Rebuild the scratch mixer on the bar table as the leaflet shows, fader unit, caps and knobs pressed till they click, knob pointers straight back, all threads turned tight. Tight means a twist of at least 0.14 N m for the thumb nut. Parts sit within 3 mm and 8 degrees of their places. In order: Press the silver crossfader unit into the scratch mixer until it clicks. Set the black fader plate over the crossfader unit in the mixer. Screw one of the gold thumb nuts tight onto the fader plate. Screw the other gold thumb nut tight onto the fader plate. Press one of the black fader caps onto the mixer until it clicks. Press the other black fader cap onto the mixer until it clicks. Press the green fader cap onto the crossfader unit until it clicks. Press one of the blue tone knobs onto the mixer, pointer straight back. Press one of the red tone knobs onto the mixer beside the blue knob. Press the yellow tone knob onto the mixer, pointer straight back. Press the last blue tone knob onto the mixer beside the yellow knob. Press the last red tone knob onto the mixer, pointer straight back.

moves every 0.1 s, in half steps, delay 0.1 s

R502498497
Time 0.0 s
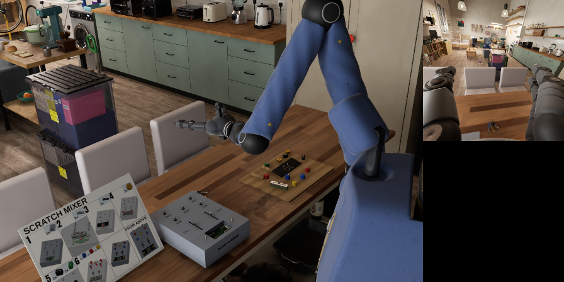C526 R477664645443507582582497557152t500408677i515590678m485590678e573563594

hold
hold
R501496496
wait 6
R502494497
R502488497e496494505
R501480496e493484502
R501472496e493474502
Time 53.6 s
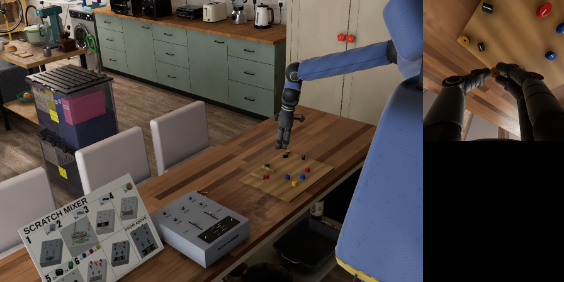C526 R566740728482598508495508400008t500484677i515514678m485515679e673619684

R470432424530458540500m500491497e624510462
R460446404535448537500
R455464393539442537500
R454480388544440536500
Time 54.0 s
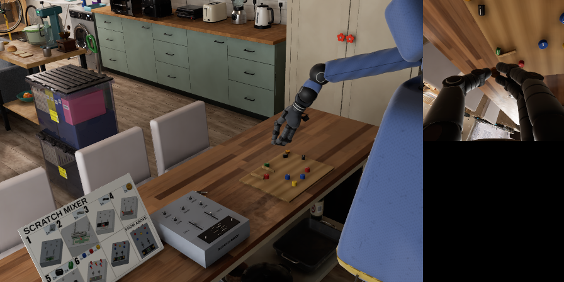C526 R557726709448583518526536411008t500484676i515514678m485515679e704622675

R454494388548440535500
R452500388549444533500e546530478
R452500388546446528500e517520491
R450500387543448517500
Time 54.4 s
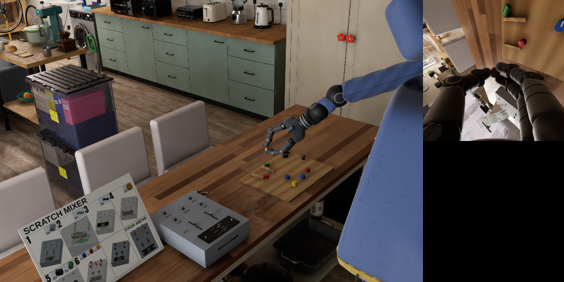C526 R548725688426565517545566440008t500484676i515514678m485515679e712627672

R450500389542448506500
R448500388542450500500
R448500388540450497500
R447498390539450495500e436498527
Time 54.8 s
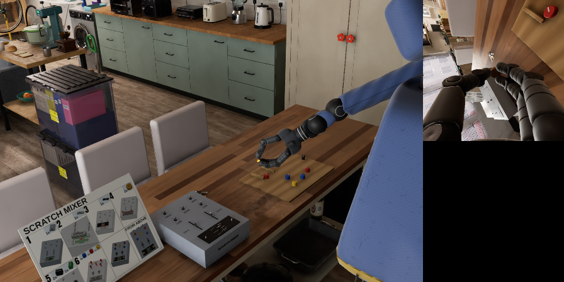C526 R535725661419559504559580490008t500484676i515514678m485515679e703630676

R447496390539448489500e419484532
R445496390538448478500e391470538
R448496395536450471500e377476536
R454496409530454469500
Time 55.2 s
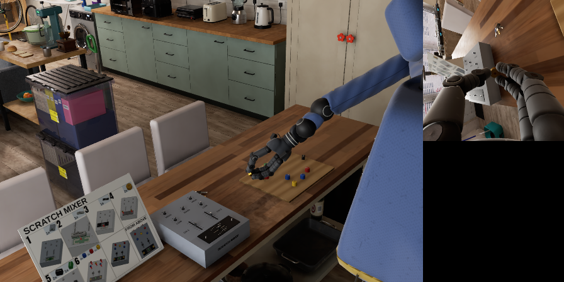C526 R526725640427568493563571531008t500484676i515514678m485515679e687626681

R460496417526458468500e374504523
R463494422524460469500
R466496425523462471500
R464494431523462473500
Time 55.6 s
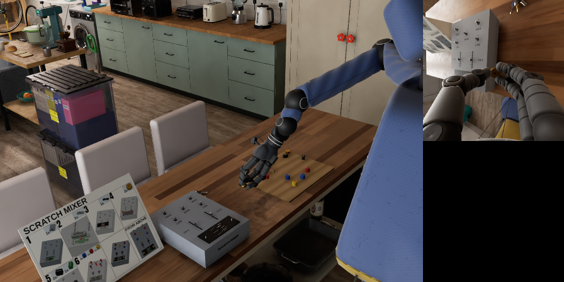C526 R518725623445583488560549563008t500484676i515514678m485515679e658624686

R464498431521462473500
R466504432520462475500
R466508431518462474500e350454472
R469510435518464474500
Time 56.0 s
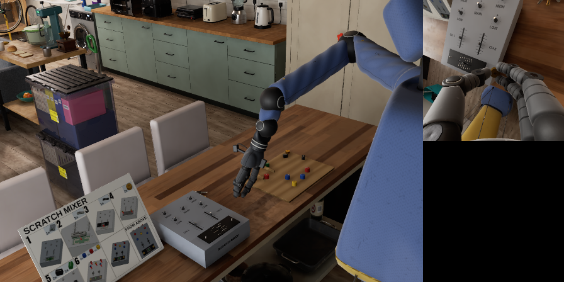C526 R510727606467594488542526587008t500484676i515514678m485515679e616612682

R470514441519466472500
R473520444517470470500
R476522453515474471500
R483528466514482473500
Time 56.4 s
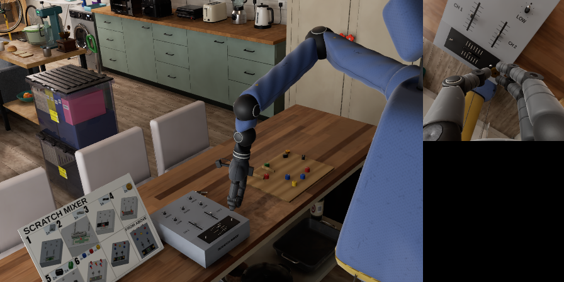C526 R505731595489599495523507597008t500484676i515514678m485515679e585606669

R490528478511490478500
R497520489505496489500
R501512498
R502504499501500498500
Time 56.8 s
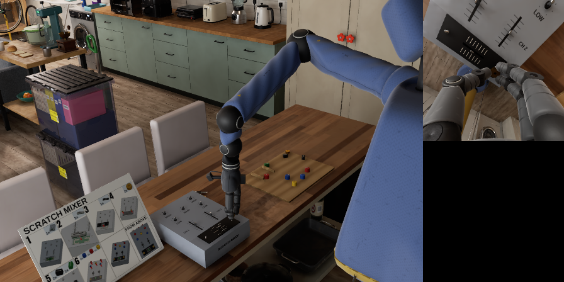C526 R504736593499600500519500598008t500484676i515514678m485515679e574606663

hold
hold
hold
hold
